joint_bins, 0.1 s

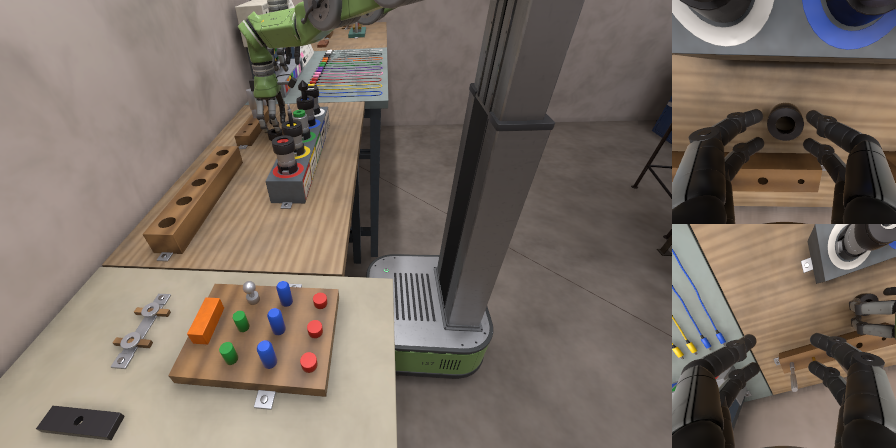R joints 18 -9 65 58 118 150 28, 491 -329 1034, 0 0 -100, 30 95 0, 60, tips 19 -38 147, 18 37 146, -18 37 146, -18 -38 146. L joints -38 28 34 20 30 -99 -23, 511 -139 905, 0 0 -100, 2 100 0, 47, tips 19 32 146, 18 -32 146, -18 -32 146, -18 32 146. Torso joints 840. Base. Camera 191 822 1304, 12 -76 -64, -99 -10 -7

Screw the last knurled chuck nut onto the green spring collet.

128 128 128 128 128 128 128 121 128 128 128 128 128 128 128 128 128 128 128 128 128 127 129 128 128 128 128 97 128 128 128 128 128 128 128 128 128 128 128 128 128 128 128 128
